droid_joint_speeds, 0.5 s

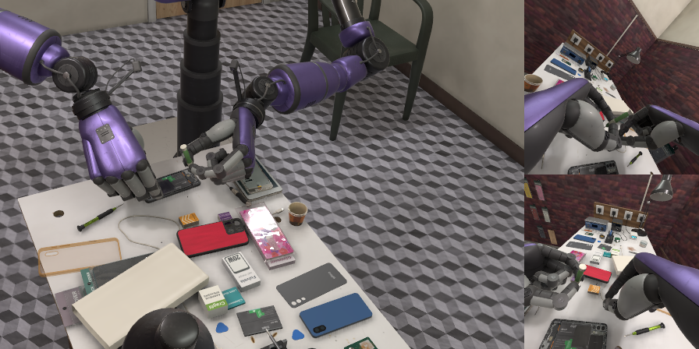R joints 102 80 -115 123 52 -37 80, 695 -442 80, 7 41 -91, 98 -18 0, 0, tips 26 70 216, 29 92 218, 12 78 115, -17 74 102, -38 72 93. L joints 53 8 -79 95 -11 -36 142, 696 -355 124, 4 -97 -25, -100 -4 0, 0, tips 29 -63 195, 31 -96 198, 12 -79 110, -17 -75 98, -39 -73 88. Torso joints 397. Camera 1810 -852 1126, -65 42 -64, 48 87 8

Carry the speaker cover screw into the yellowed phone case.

[0.00, 0.00, 0.00, 0.00, 0.00, 0.00, 0.00, 1.00, 0.000, -0.007, 0.002, -0.001, 0.005, 0.002, 0.000, -0.003, 0.008, 0.000, -0.004, 0.007, 0.001, -0.002, 0.007, 0.03, 0.27, 0.01, 0.28, 0.10, -0.01, -0.02, 1.00, 0.000, 0.000, 0.000, 0.000, 0.000, 0.000, 0.000, 0.000, 0.000, 0.000, 0.000, 0.000, 0.000, 0.000, 0.000, 0.001]
